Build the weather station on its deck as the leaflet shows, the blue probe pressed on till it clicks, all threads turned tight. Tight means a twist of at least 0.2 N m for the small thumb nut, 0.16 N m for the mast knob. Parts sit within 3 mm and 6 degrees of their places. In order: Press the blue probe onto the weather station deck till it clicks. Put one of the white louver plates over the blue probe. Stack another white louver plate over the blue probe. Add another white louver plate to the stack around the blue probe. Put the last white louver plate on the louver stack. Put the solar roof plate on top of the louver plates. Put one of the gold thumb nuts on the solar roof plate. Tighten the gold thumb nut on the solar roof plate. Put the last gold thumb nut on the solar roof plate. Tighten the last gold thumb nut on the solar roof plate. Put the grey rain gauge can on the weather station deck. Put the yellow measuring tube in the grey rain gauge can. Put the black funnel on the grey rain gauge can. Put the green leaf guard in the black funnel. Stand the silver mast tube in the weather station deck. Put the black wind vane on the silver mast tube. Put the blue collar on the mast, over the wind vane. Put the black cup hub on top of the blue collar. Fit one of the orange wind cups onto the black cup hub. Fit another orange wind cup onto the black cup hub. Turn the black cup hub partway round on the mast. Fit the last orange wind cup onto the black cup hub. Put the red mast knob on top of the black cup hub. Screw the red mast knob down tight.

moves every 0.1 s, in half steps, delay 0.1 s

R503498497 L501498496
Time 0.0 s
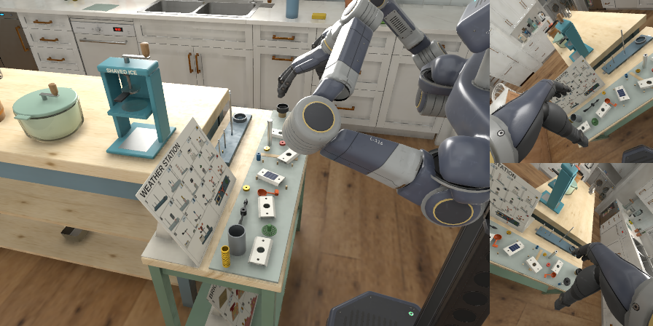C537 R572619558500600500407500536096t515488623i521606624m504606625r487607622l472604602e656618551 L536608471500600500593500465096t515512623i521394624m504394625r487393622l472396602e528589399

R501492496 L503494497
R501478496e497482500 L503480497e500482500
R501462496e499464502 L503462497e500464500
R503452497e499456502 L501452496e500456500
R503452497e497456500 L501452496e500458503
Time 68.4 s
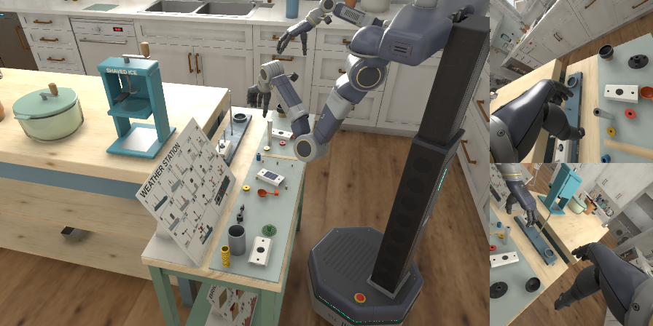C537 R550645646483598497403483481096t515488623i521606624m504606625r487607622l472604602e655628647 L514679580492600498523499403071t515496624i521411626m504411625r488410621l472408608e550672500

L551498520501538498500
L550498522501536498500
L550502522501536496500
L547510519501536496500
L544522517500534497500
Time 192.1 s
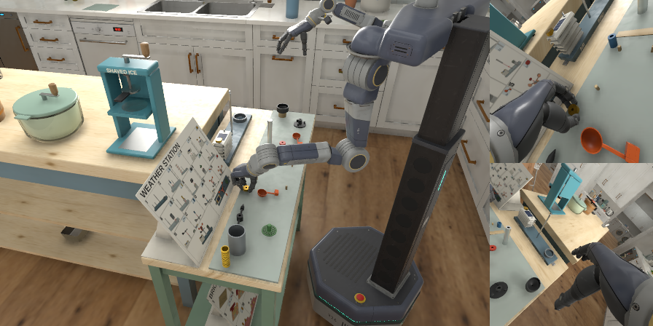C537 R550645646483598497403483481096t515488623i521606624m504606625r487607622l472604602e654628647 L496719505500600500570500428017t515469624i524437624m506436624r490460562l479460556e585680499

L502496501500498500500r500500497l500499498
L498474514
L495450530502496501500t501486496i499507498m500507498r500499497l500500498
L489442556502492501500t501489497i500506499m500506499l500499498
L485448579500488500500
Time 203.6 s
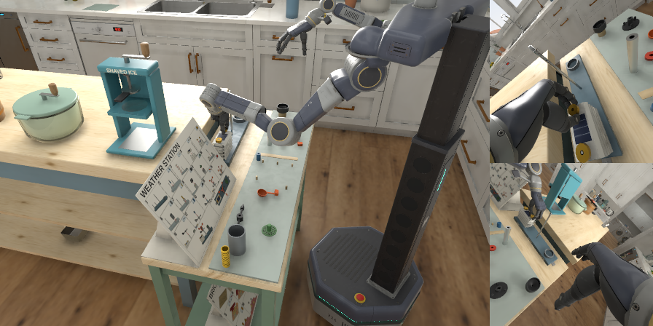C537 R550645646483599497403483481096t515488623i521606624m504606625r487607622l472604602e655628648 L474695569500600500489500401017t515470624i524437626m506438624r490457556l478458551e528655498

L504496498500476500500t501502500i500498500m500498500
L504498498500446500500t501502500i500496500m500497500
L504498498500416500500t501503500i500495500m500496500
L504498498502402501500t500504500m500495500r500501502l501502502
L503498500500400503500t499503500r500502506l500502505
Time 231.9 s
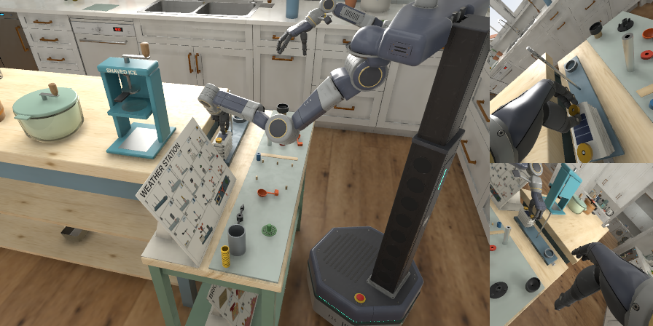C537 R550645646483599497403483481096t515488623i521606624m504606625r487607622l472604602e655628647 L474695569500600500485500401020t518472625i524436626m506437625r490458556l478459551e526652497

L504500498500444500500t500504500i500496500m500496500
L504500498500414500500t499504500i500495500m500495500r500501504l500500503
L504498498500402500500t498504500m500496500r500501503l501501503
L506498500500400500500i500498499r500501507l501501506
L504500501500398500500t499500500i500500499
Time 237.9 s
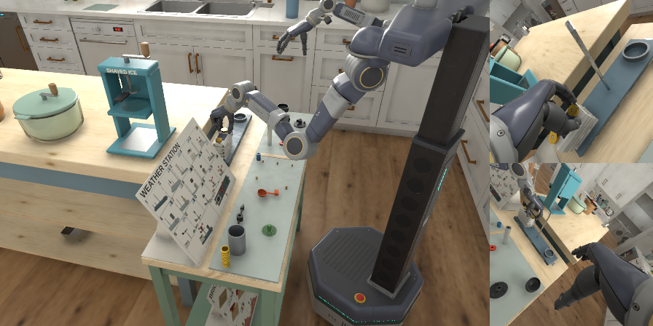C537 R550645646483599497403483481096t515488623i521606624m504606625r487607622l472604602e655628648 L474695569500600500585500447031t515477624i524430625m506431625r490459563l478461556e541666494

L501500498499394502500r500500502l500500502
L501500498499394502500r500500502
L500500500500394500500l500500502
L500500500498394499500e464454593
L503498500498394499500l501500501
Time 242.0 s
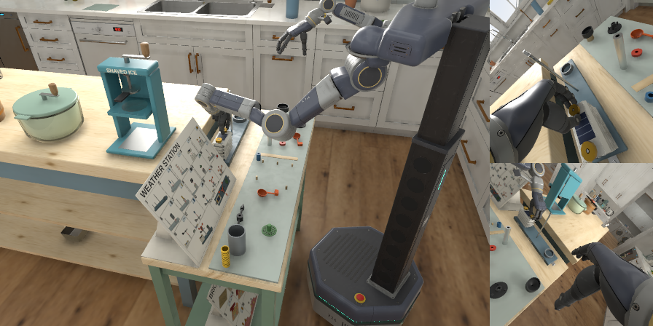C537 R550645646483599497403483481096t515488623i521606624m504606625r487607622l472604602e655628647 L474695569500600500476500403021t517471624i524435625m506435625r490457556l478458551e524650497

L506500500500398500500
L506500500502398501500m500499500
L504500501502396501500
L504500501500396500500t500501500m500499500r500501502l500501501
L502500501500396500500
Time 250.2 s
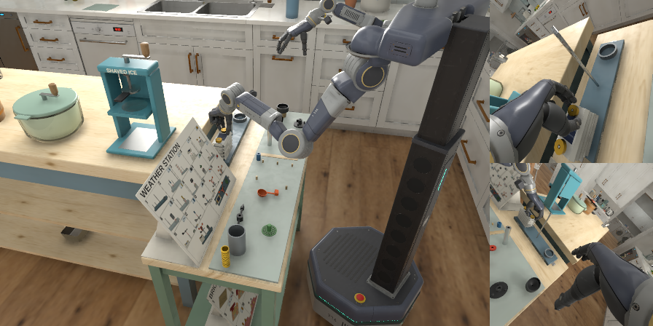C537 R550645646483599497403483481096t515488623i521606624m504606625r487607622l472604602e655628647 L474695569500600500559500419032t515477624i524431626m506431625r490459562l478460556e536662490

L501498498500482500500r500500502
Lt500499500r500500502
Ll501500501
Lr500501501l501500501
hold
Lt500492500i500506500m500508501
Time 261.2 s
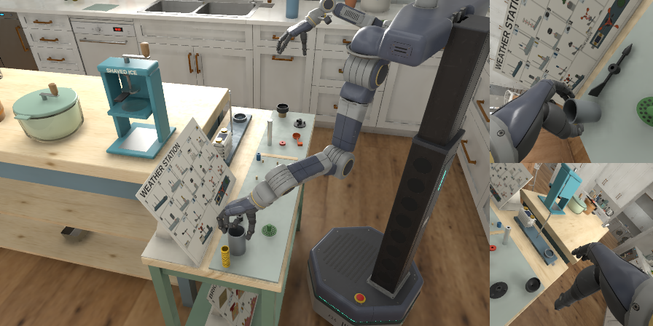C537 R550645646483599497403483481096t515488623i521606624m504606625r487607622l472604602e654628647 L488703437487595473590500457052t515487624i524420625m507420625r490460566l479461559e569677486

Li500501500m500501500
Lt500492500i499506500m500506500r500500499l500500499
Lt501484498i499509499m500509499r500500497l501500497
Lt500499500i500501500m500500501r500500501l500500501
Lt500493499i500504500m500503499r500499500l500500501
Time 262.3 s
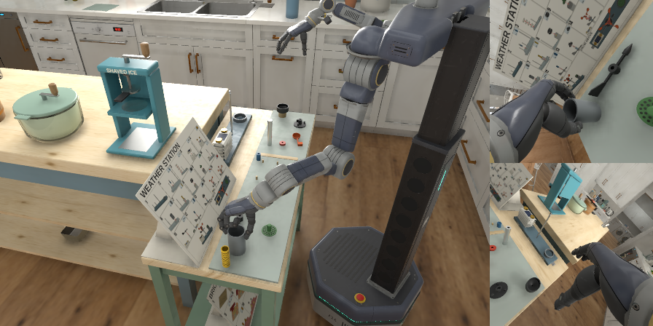C537 R550645646483599497403483481096t515488623i521606624m504606625r487607622l472604602e654628647 L488703437486595473590500457047t515484624i524422625m506422625r490459562l479460556e569677486

L503494500
L504466498i499512498r500499497l500500498
L506434500
L506418511l500499498
L508422531500502500500r499499498
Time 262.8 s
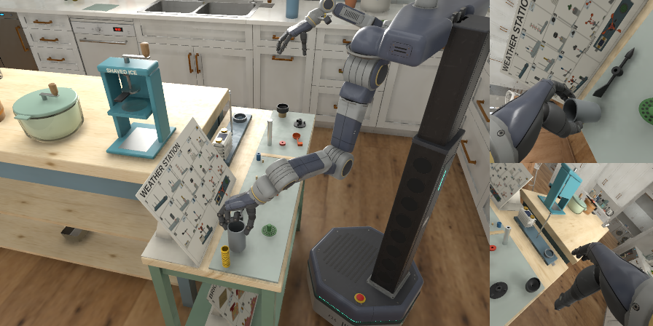C537 R550645646483599497403483481096t515488623i521606624m504606625r487607622l472604602e654628647 L488696437486595472590500457047t515484624i524422625m506422625r490459558l479459553e568676484

L508452565500504500500
L510482593500504500500
L509496606500506500500
L509498606500506500500
L509498606500506500500
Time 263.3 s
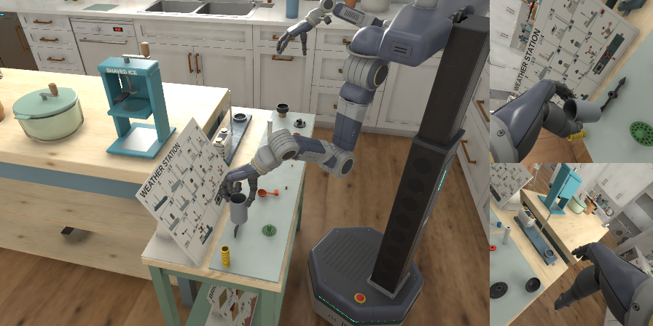C537 R550645646483599497403483481096t515488623i521606624m504606625r487607622l472604602e654628647 L490685456485595472589500454047t515484624i524422625m506422625r490458556l478459551e571678490

L509498606503506500500
L509498606503506500500
L509498606500506500500
L509498606500506500500
L509498606500506500500
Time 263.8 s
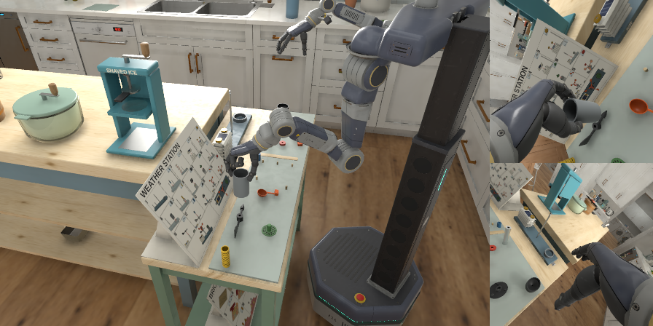C537 R550645646483599497403483481096t515488623i521606624m504606625r487607622l472604602e654628648 L492685485484595473586500449047t515484624i524422625m506422625r490458556l478459551e581680498

L508498604502506501500
L509498603503506500500
L510498604501506498500
L509498606500506500500
L508498604502508501500
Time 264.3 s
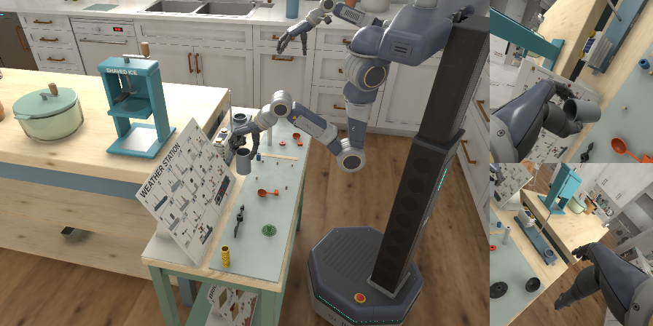C537 R550645646483599497403483481096t515488623i521606624m504606625r487607622l472604602e654628647 L494684514483595475583500445047t515484624i524422625m506422625r490458556l478459551e584680498

L508498604502508501500
L509498606500506500500
L508498604500506500500e439492500
L508498604502506501500
L509498603503506500500
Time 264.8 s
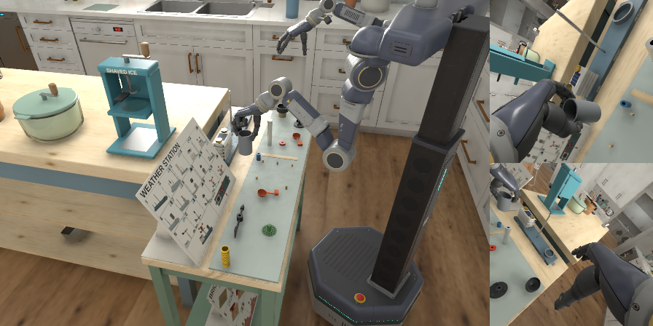C537 R550645646483598497403483481096t515488623i521606624m504606625r487607622l472604602e655628647 L496684544481595475580500439047t515484624i524422625m506422625r490458556l478459551e573679498

L510498604501506498500
L509496603500506500500
L509496606502506501500
L509498606503506500500
L509498603503506500500
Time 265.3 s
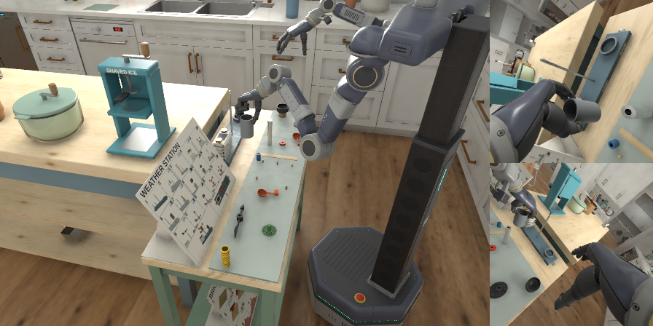C537 R550645646483599497403483481096t515488623i521606624m504606625r487607622l472604602e655628647 L498684573480595476576500435047t515484624i524422625m506422625r490458556l478459551e555674506

L506498603500506500500
L500502603500506500500
L490506603503506500500
L477512599
L467516596502504501500
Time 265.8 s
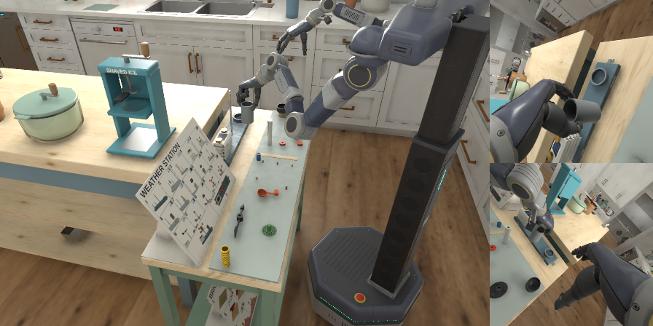C537 R550645646483598497403483481096t515488623i521606624m504606625r487607622l472604602e655628647 L498685602479595477573500432047t515484624i524422625m506422625r490458556l478459551e544664524

L466518592502504501500e480440572
L468520586e488436572
L476524561503502500500
L487526534
L494518510502502501500
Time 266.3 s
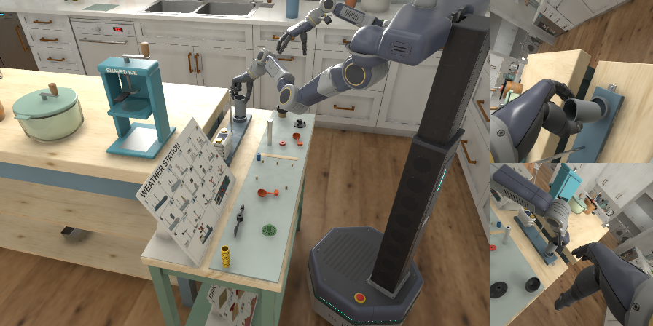C537 R550645647483598497403483481096t515488623i521606624m504606625r487607622l472604602e655628647 L490690627479595478571500430047t515484624i524422625m506422625r490458556l478459551e541649543

hold
hold
hold
Lt500480496i498512498m501510497r500499500
hold
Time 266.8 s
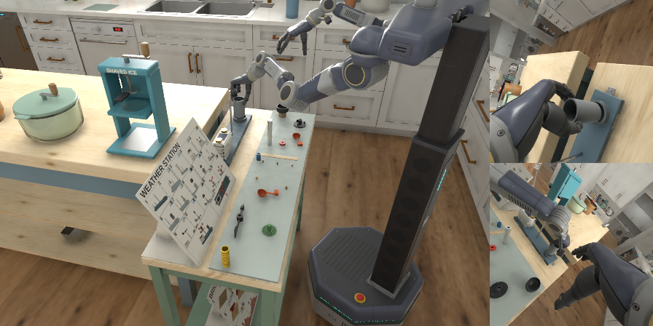C537 R550645646483598497403483481096t515488623i521606624m504606625r487607622l472604602e655628647 L489693628478595478571500429047t515484624i524422625m506422625r490458556l478459551e541648544

hold
L500498494
hold
hold
hold
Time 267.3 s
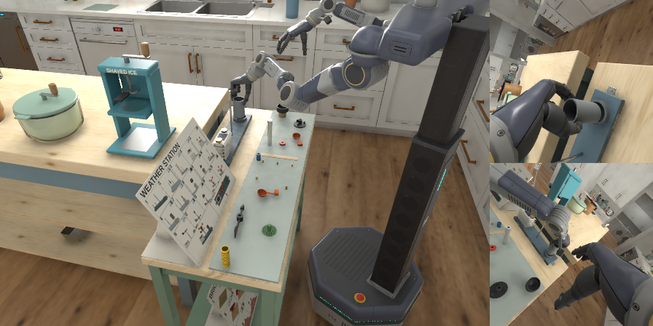C537 R550645646483598497403483481096t515488623i521606624m504606625r487607622l472604602e655628647 L489693628478595478571500429047t514485624i523423625m507422625r490457556l478459551e541648544

L504502498503500497500
L504502498504500495500t502479496i499511498
L503504497
L500506497
L501506498
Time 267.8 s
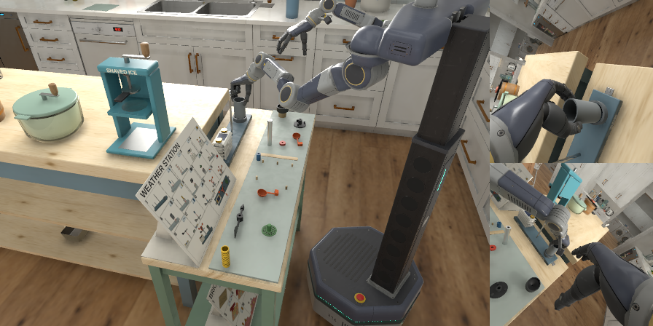C537 R550645646483598497403483481096t515488623i521606624m504606625r487607622l472604602e655628647 L490694628480596480571500429047t515485624i523423625m507422625r490457556l478459551e541648544

L501502498
L503502497
L501504496
L501506496
L500508497
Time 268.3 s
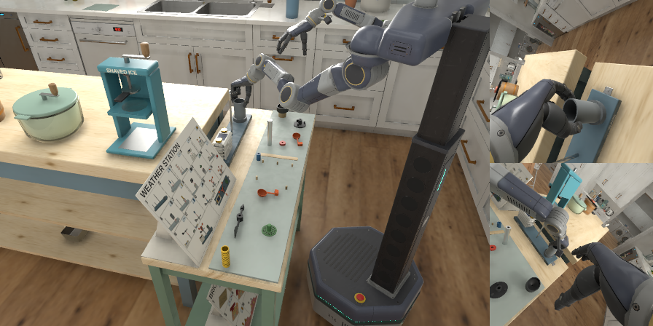C537 R550645647483598497403483481096t515488623i521606624m504606625r487607622l472604602e655628647 L490696628480596480571500429047t515485624i523423625m507422625r490457556l478459551e541649544

L501508498
L501506498
L503506497
L501508496t503479496
L501506496
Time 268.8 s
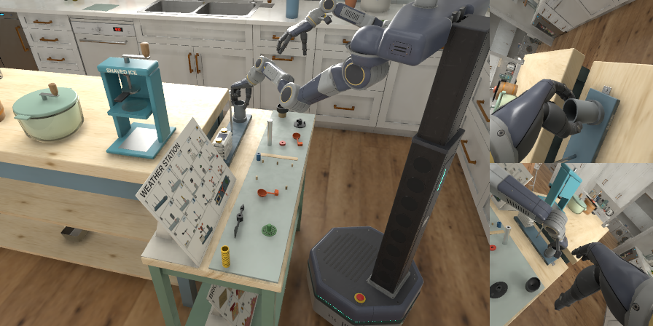C537 R550645647483598497403483481096t515488623i521606624m504606625r487607622l472604602e655628647 L490698628480596480571500429047t515485624i523423625m507422625r490457556l478459551e542649544

L501504498
L501502498
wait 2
Lt501489498i499505499m500505499
Lt501500500i500501500m500501500
L501500496t500501500i500499500m500498500
L501494496t500502500i500497500m500497500
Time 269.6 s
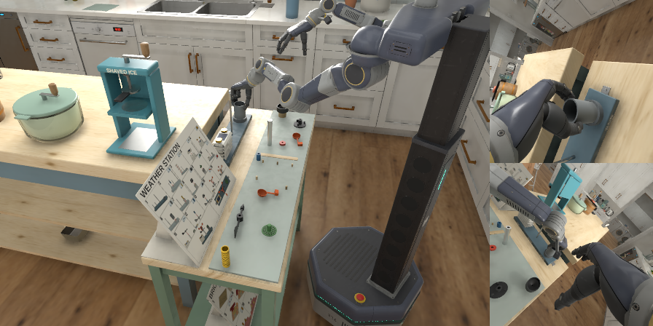C537 R550645646483598497403483481096t515488623i521606624m504606625r487607622l472604602e655628647 L490699628480596480571500429049t516486624i523422625m507422625r490457556l478459551e542649544

L501464496t500503500i500496500m500496500
L500432497t500506500i500494500m500494500r500501502l500501502
L500422497t500504500r500502504l500501504
L501432496r500501503l500501503
L500458497r500501506l501502503
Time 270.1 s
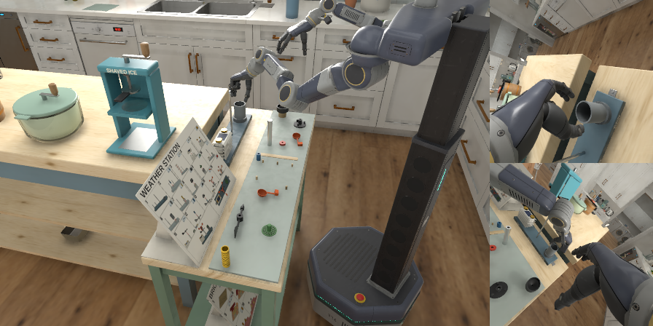C537 R550645646483598497403483481096t515488623i521606624m504606625r487607622l472604602e655628647 L490686628480596480571500429061t516492624i524415625m507415625r490459559l478460554e540647544

Ll501502503
Lr500501505l501501503
Lr500500502
hold
Lt499502501i499497501m499505499r500500501
Lt500508501i497490501m498521490
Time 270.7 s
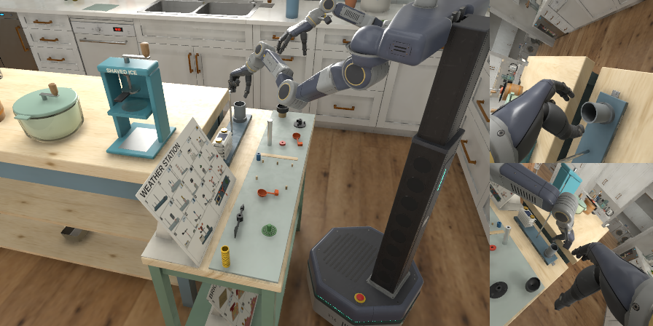C537 R550645647483598497403483481096t515488623i521606624m504606625r487607622l472604602e655628647 L490683628480596480571500429062t516492624i524415625m507415625r490460565l479461558e540646545

Lt500515500i494484500m498535472l500500501
Lt500517498i493484498m500533458
Li496491498m499519463
Li496495498m500507482
Lm501502493
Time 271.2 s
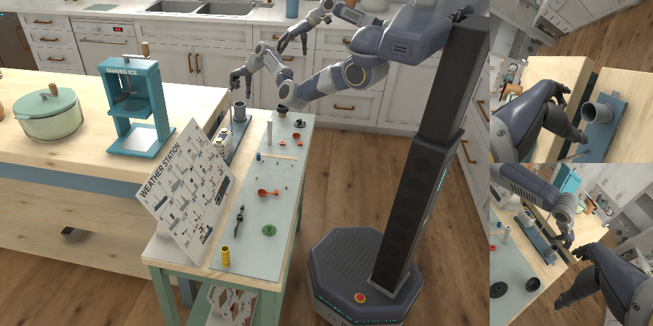C537 R550645646483598497403483481096t515488623i521606624m504606625r487607622l472604602e655628647 L490683628480596480571500429070t515510624i517396624m505455583r490460566l478461559e540646545

Lm501500496
hold
Li499498499
hold
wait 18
L510498467503498500500t500492501i500503501
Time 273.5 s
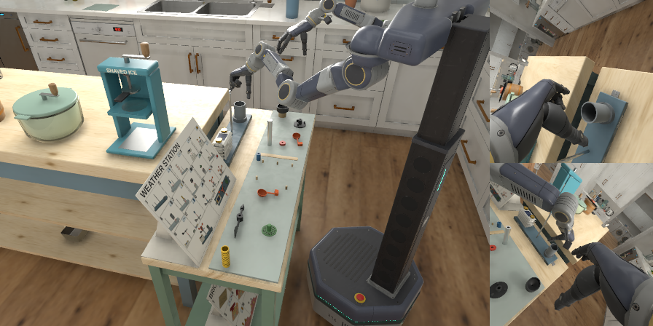C537 R550645646483598497403483481096t515488623i521606624m504606625r487607622l472604602e655628647 L490683628480596480571500429070t515512623i515397625m506456574r490460566l478461559e540646545

L522496435503494500500t500484501i500512501
L527496410503492500500t500485501i500512501
L531494397501492498500t500488500i500510499e509558426
L533496391501492498500t500487500i500509499e516554424
L533496394501492498500t500486500i500510500
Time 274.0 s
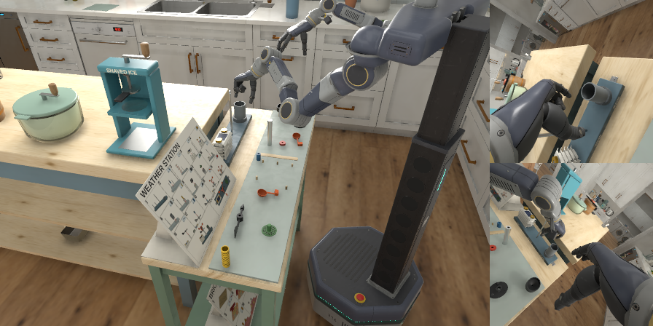C537 R550645646483598497403483481096t515488623i521606624m504606625r487607622l472604602e655628647 L495682611481596481574502433047t515495624i515410626m506456574r490460566l478461559e541659530

L533496394501492498500t500488500i500513500
L535496393501492498500t500490500i500512500
L535494393501490498500t500492500i500512500
L532494393501490498500t500492500i500512500
L526498390501490498500t500490500i500512500
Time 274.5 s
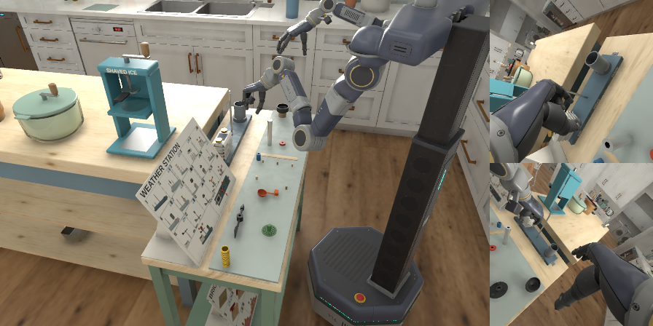C537 R550645646483598497403483481096t515488623i521606624m504606625r487607622l472604602e655628647 L504681583483597483579503439020t515478625i515428625m506456574r490460566l478461559e553672511

L519500389501490498500t500490500i500506500
L503504389501488498500t500496500i501505500
L489506390503486497500t500498500i500501500
L482508389503486497500t500496498i501507498r500500499
L481508391504486498500t500498500i500502500r500500501
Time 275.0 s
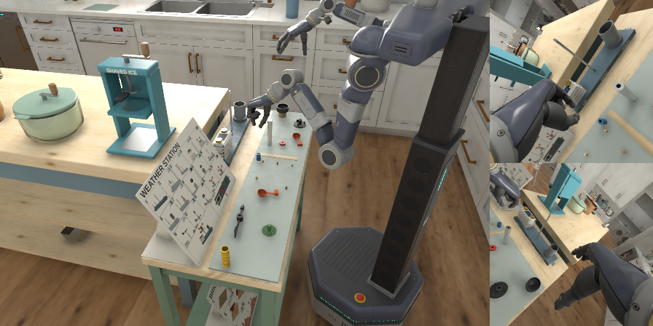C537 R550645646483598497403483481096t515488623i521606624m504606625r487607622l472604602e655628647 L507682554487598484585503448005t515468625i516439626m506456574r490460566l478461559e574679499

L479508392504484498500t501494498i501507498m500500499r500500499
L479510392504484498500t501488496i502512496m500500497r500500497l501499498
L481510391503486500500t500501501i500498501m500500501r499500500l500500501
L481508391503486500500t499505502r500500501l500500501
L479508392504484498500m500500502
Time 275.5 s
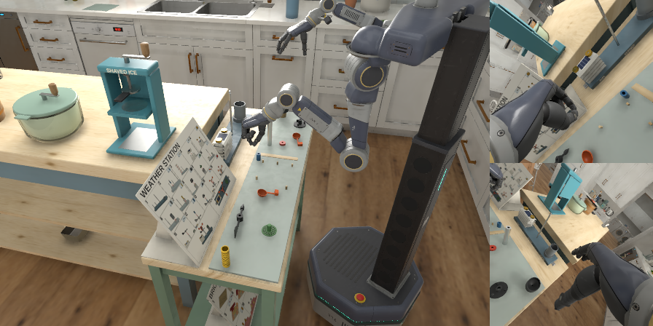C537 R550645646483598497403483481096t515488623i521606624m504606625r487607622l472604602e655628647 L501684524490599487591504460000t516460623i517448624m506456572r490460564l479461558e589680499

L479510392504484498500
L478508391504486498500
L479508392504486498500
L481508391504486498500
L481508391504486498500
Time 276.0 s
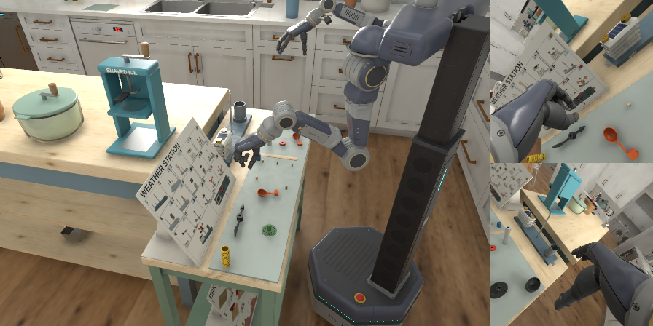C537 R550645646483598497403483481096t515488623i521606624m504606625r487607622l472604602e655628647 L495687495493599490596504473001t515465624i516442626m506456575r490460566l478461560e586680500

L479508392504484498500
L481508394504484498500e457496471
L481508394504486498500e458494463
L481508391504486498500
L481508394504486498500
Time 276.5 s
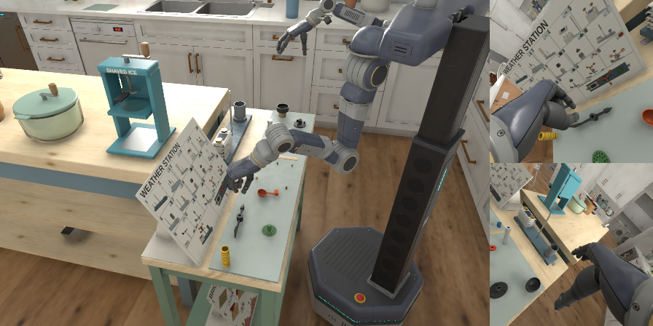C537 R550645646483598497403483481096t515488623i521606624m504606625r487607622l472604602e655628647 L490690466497600494599503487001t515465624i516442626m506456575r490460566l478461560e574679494

L481508394503486500500
L482508392503484500500
L481508394504484498500
L481506399504486498500
L483506409503488500500
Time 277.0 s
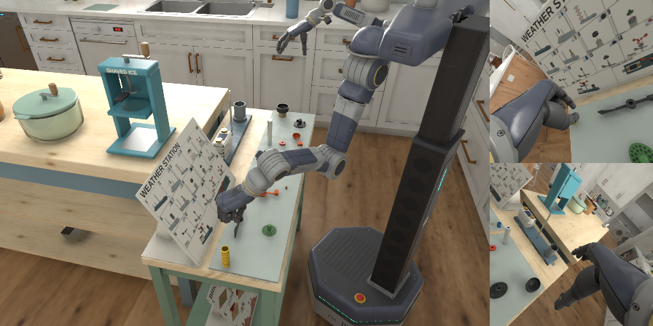C537 R550645646483598497403483481096t515488623i521606624m504606625r487607622l472604602e654628647 L484692437499600499600501501001t515465624i516442626m506456575r490460566l478461560e561674482

L489504433500490500500
L496502459500494500500
L500500482
hold
hold
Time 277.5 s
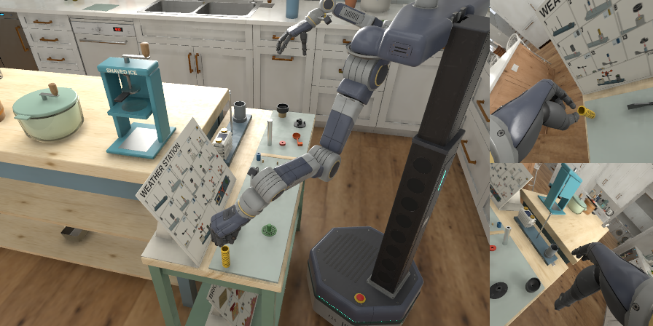C537 R550645646483599497403483481096t515488623i521606624m504606625r487607622l472604602e654628647 L481694421500600501600500508001t515465624i516442626m506456575r490460566l478461560e555668473

hold
L502498501
hold
L503498503
hold
L503498503
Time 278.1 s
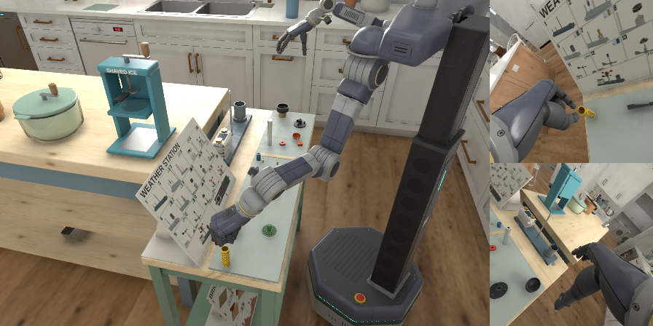C537 R550645646483599497403483481096t515488623i521606624m504606625r487607622l472604602e654628647 L481693421500600500600500508001t515465624i516442626m506456575r490460566l478461560e555669474

hold
hold
hold
L504518501
L506538502
L506546502
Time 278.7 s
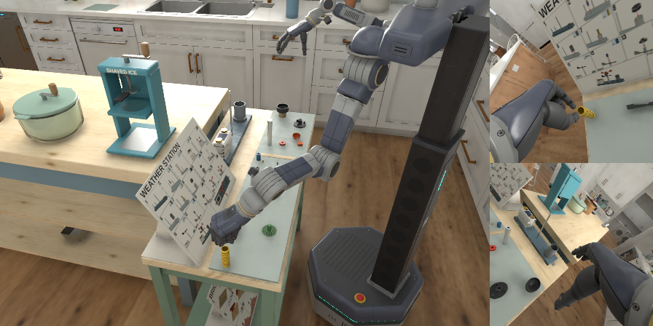C537 R550645646483599497403483481096t515488623i521606624m504606625r487607622l472604602e654628647 L481695422500600500600500508001t515465624i516442626m506456575r490460566l478461560e555669474

L504538501
L503522500
hold
hold
hold
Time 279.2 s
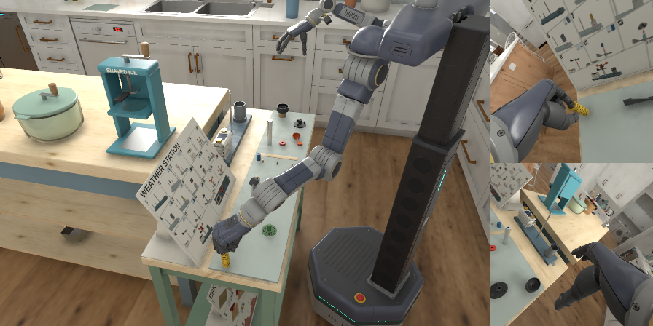C537 R550645646483599497403483481096t515488623i521606624m504606625r487607622l472604602e654628647 L481703422500600500600500508001t515465624i516442626m506456575r490460566l478461560e557671476

hold
hold
hold
L504498498
hold
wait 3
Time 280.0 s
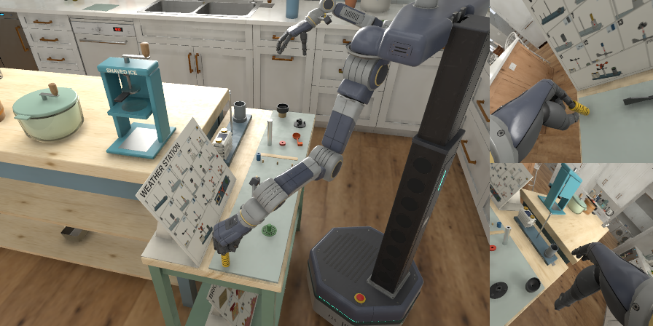C537 R550645646483599497403483481096t515488623i521606624m504606625r487607622l472604602e654628647 L482703422500600500600500508001t515465624i516442626m506456575r490460566l478461560e557671476

hold
Lt500495500i500505500
Lt500494500i500506500
Li500507499
Lt500495500i501505499
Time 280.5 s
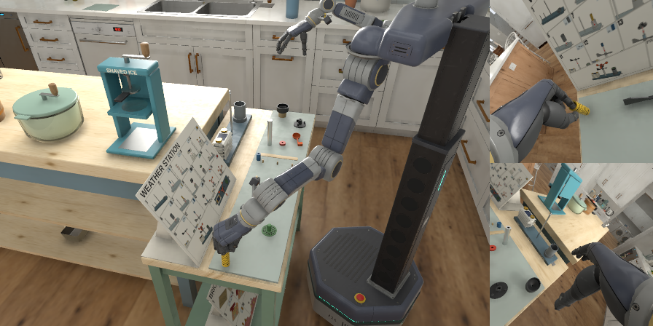C537 R550645646483599497403483481096t515488623i521606624m504606625r487607622l472604602e654628647 L482703422500600500600500508000t515462625i516445626m506456575r490460566l478461560e557671476

Lt501496498i501506498m500500499
Lt501492497i502509497m500500497r500500497l501500497
hold
Lt501491497m500500497r500500497
Li501508497m500500497r500500497l501499497
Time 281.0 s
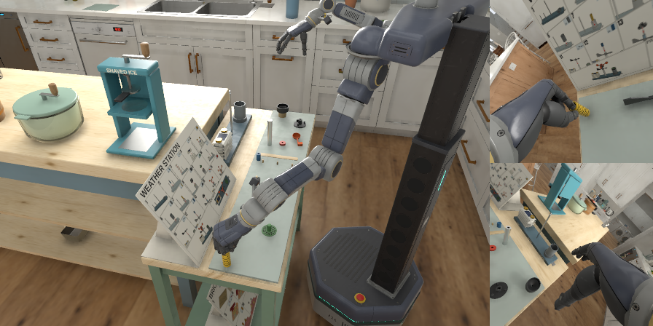C537 R550645646483599497403483481096t515488623i521606624m504606625r487607622l472604602e654628647 L482703422500600500600500508000t515460624i517448626m506456572r490460564l479461557e557671476

Lm500500497
Lt501492498m500500497r500500497
L503494503m500500497r500499497l500499498
L505470512
L509444529m500500497
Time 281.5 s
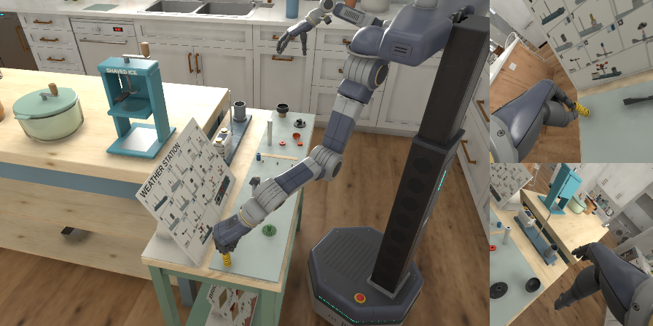C537 R550645646483599497403483481096t515488623i521606624m504606625r487607622l472604602e654628647 L482703422500600500600500508000t515460625i517448626m506456567r490460560l479460554e557671476

L515432556500504500500
L521432576m500499498r499499499l500499499
L523434586500504500500
L525436588500506500500
L525436585501506498500
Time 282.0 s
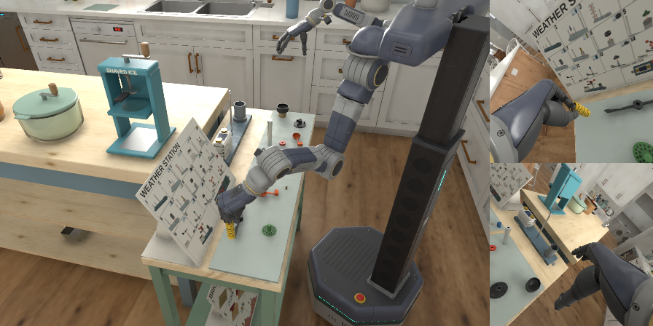C537 R550645646483599497403483481096t515488623i521606624m504606625r487607622l472604602e654628647 L486686438499600500600501506000t515460625i517447626m506455564r490458558l478459552e560673482

L525436585501506498500e506504508
L523436586503506500500
L523438586503506500500
L522440588
L521444592501504498500
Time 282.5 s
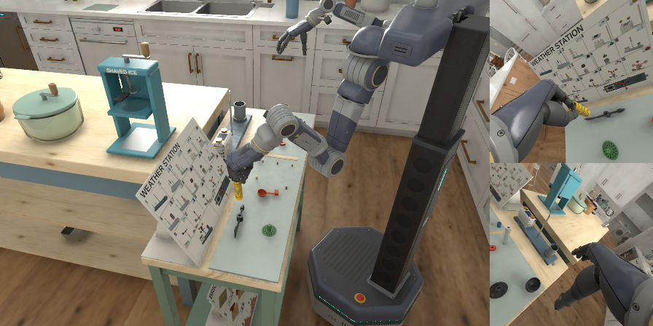C537 R550645646483599497403483481096t515488623i521606624m504606625r487607622l472604602e654628647 L492669461499600500600501500000t515460625i517447626m506455564r490458558l478458552e561675485

L516462598501506498500
L510480604500506500500
L508492607500506500500
L507498609501506498500
L505498607503506500500
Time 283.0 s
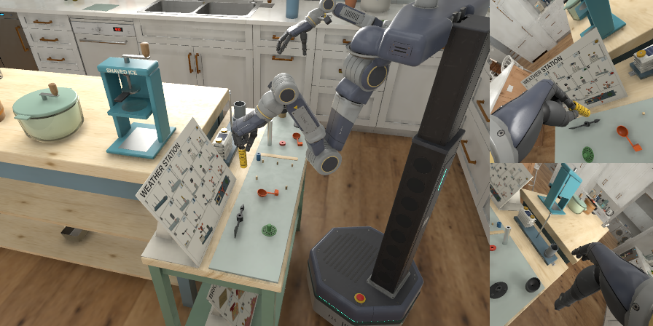C537 R550645646483599497403483481096t515488623i521606624m504606625r487607622l472604602e654628647 L496661489500600499600500496000t515460625i517447626m506455564r490458558l478458552e560675491

L505498607502506501500
L505500607500506500500
L506500606500506500500
L506498606
L505498607503504500500e470490522
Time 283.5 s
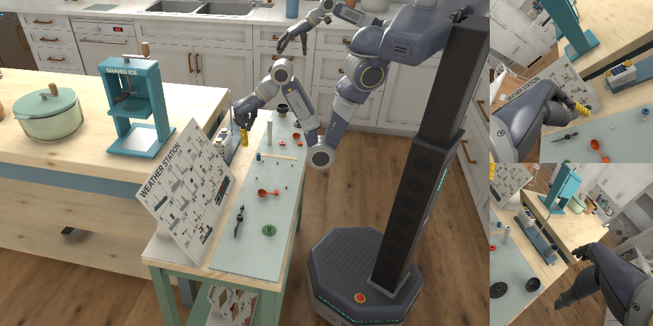C537 R550645646483599497403483481096t515488623i521606624m504606625r487607622l472604602e655628647 L497661519500600499600500490000t515460625i517447626m506455564r490458558l478458552e558675497

L505498607503506500500
L505500607500506500500t502492497i501508498
L505500607500506500500
L506498606502506501500
L506498606502506501500
